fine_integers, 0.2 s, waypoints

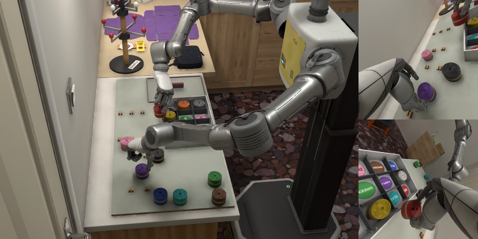R 622 -73 131, 31 13 -94, -32 95 2, 31, tips 13 17 134, 17 78 135, 7 49 68, -12 47 60. L 714 200 77, 0 0 -100, -72 70 0, 39, tips 12 -13 134, 16 -89 135, 7 -47 80, -11 -43 71. Base. Camera 698 1384 1217, -8 -78 -62, -99 10 0
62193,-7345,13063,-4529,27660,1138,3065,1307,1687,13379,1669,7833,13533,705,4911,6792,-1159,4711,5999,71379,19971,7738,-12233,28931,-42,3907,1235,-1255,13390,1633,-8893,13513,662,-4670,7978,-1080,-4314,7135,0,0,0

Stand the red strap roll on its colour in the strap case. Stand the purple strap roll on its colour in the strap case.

59607,-2249,12990,-7777,26604,1925,1558,1506,3480,13080,1833,6052,13117,706,4919,6794,-1162,4718,6001,71341,19953,7745,-12232,28933,-34,3941,1191,-1280,13387,1634,-8911,13514,664,-4697,7922,-1084,-4360,7067,0,-4,-3
